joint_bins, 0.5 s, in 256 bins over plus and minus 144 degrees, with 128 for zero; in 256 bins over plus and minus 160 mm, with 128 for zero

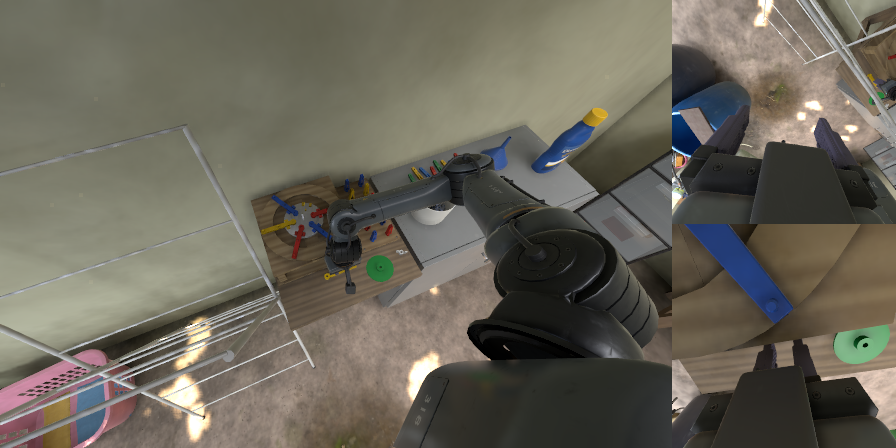R joints 31 55 -63 111 -75 -43 165, 340 -282 41, 8 -6 -100, -54 -84 0, 26. L joints 167 46 -126 128 -82 53 159, 320 250 554, 0 0 -100, 0 -100 0, 94. Torso joints 528. Base. Head -55 62. Camera 197 -53 835, 27 -39 -88, -82 -58 0

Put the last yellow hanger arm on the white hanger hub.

126 127 127 125 134 127 123 0 128 128 128 128 128 128 128 255 128 128 128 128 128 128
